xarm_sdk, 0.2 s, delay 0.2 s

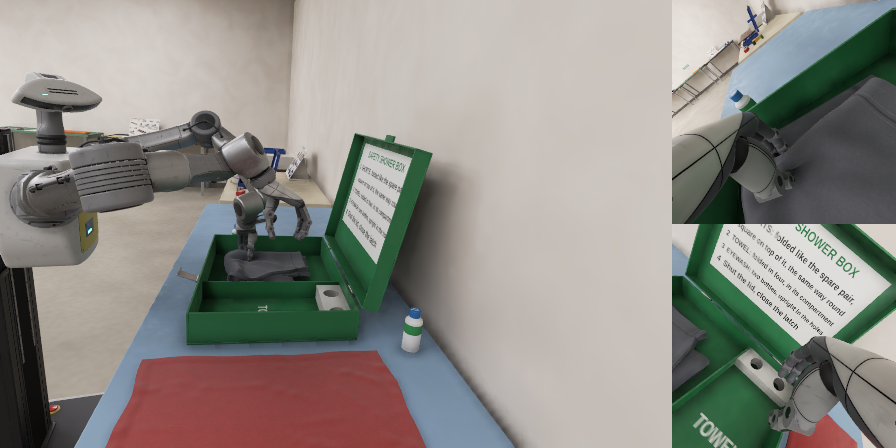R 618 -293 252, 0 0 -100, 100 -1 0, 49, tips 13 18 134, 25 83 136, 7 83 135, -11 84 132. L 591 105 40, -1 -9 -100, -8 -99 9, 13, tips 17 -39 132, 24 -67 134, 6 -70 134, -12 -69 132. Base. Camera 379 -1253 557, 35 90 -26, 94 -34 8
right.set_servo_cartesian([618.4, -292.8, 252.3, -180.0, -0.1, 89.7])
right.set_gripper_position(400)
right.move_thumb(13.2, 18.3, 134.3)
right.move_index(25.2, 83.2, 135.6)
right.move_middle(6.6, 83.4, 135.3)
right.move_ring(-11.2, 83.9, 131.7)
left.set_servo_cartesian([591.0, 105.0, 40.4, 175.0, -0.1, -4.7])
left.set_gripper_position(110)
left.move_thumb(16.9, -38.8, 131.6)
left.move_index(24.5, -66.7, 133.9)
left.move_middle(6.2, -70.2, 134.0)
left.move_ring(-11.7, -68.6, 131.7)
base.move(0.0, 0.0, 0.0)

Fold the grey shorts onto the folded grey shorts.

right.set_servo_cartesian([618.6, -292.7, 252.2, -179.9, 0.0, 89.7])
right.set_gripper_position(401)
right.move_thumb(13.5, 18.0, 134.3)
right.move_index(25.1, 82.8, 135.6)
right.move_middle(6.6, 83.5, 135.2)
right.move_ring(-11.2, 84.1, 131.7)
left.set_servo_cartesian([590.9, 103.9, 38.5, 175.1, 0.0, -4.6])
left.set_gripper_position(0)
left.move_thumb(21.3, -74.4, 114.0)
left.move_index(21.9, -45.3, 125.3)
left.move_middle(6.2, -56.9, 130.4)
left.move_ring(-11.8, -64.2, 131.0)
base.move(-0.1, 0.1, 0.0)
